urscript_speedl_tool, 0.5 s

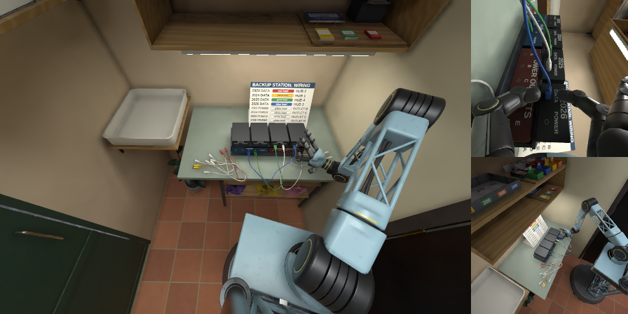R 352 789 587, -80 0 60, 0 -100 0, 27, tips 0 -27 158, 30 125 157, 0 23 160, -30 125 156. Base. Camera 896, 0 83 55, 100 0 0

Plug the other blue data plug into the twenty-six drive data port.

speedl(in_tool([0.013, 0.000, -0.021, 0.00, 0.00, 0.00]), a=5)
rq_move(212)
set_thumb([0.000, 0.005, 0.000])
set_index([0.000, 0.000, 0.000])
set_middle([0.000, 0.000, 0.000])
set_ring([0.000, 0.000, 0.000])
set_base([0.000, 0.000, 0.000])
